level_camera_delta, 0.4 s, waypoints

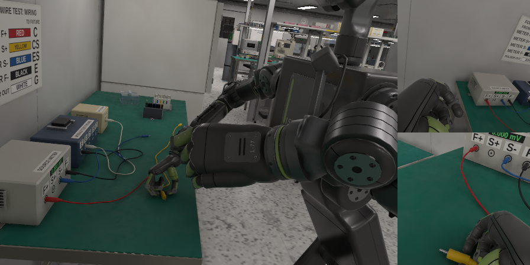R -46 516 901, 15 88 -45, -94 -1 -34, 7, tips 18 31 106, 18 62 107, 6 44 74, -10 40 66, -22 39 59. L 33 177 438, -15 58 80, 99 8 13, 14, tips 17 -27 107, 18 -67 108, 6 -44 74, -10 -40 66, -21 -39 60. Base. Camera 512, 4 31 95, 99 -13 0

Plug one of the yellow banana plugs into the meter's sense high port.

R501502500500500500493t499504501i501492501m500500500l500500500 L500500500500500500501t500500500i500500500m500500500r500500500l500500500 B500500500
